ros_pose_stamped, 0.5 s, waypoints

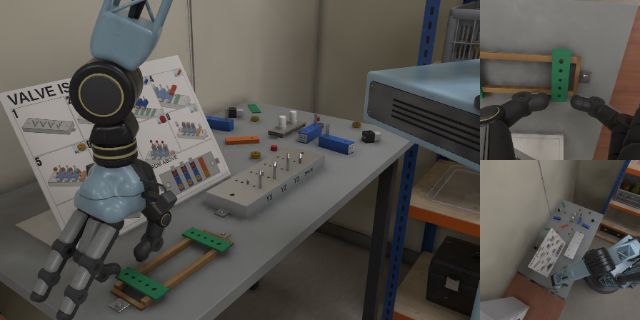R 209 622 35, 0 1 -100, -49 87 1, 31, tips 0 -29 158, 30 125 156, 0 26 160, -30 125 156. Base. Camera -406 702 460, 84 -37 -39, -40 -91 -1
pose: {position: {x: 0.2085, y: 0.6221, z: 0.0352}, orientation: {x: -0.251, y: 0.968, z: 0.004, w: 0.003}}
gripper: {position: 0.0310}
thumb: {thumb_x: 0.0000, thumb_y: -0.0286, thumb_z: 0.1579}
index: {index_x: 0.0303, index_y: 0.1251, index_z: 0.1565}
middle: {middle_x: 0.0000, middle_y: 0.0257, middle_z: 0.1600}
ring: {ring_x: -0.0303, ring_y: 0.1251, ring_z: 0.1565}
base: {forward: 0.0000, left: 0.0000, turn_left: 0.000}

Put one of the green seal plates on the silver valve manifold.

pose: {position: {x: 0.2080, y: 0.6218, z: 0.0140}, orientation: {x: -0.252, y: 0.968, z: 0.004, w: 0.003}}
thumb: {thumb_x: 0.0000, thumb_y: -0.0288, thumb_z: 0.1579}
index: {index_x: 0.0303, index_y: 0.1250, index_z: 0.1566}
middle: {middle_x: 0.0000, middle_y: 0.0260, middle_z: 0.1601}
ring: {ring_x: -0.0303, ring_y: 0.1250, ring_z: 0.1566}
base: {forward: 0.0002, left: 0.0000, turn_left: 0.000}
